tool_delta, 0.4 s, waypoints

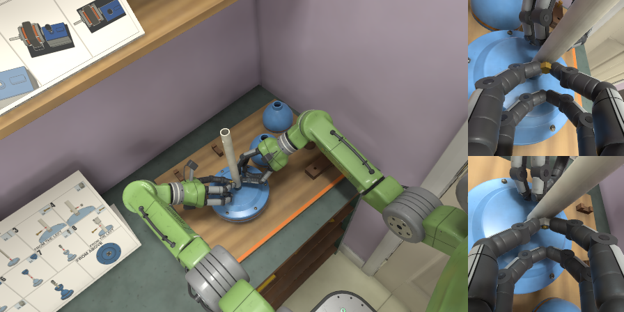R -73 820 502, -79 59 -16, -52 -50 69, 7, tips 18 -12 146, 18 11 145, -18 5 144, -18 -5 144. L -118 823 455, 81 50 30, 54 -45 -71, 6, tips 18 10 146, 18 -12 146, -18 -4 145, -18 5 144. Base. Camera 1786, -10 82 57, 99 12 0

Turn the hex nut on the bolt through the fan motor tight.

R501495499538500541493t500515493i500480490m500485491r500515491 L500494501527500540494t501471483i501542470m500536473r500464474 B500500500
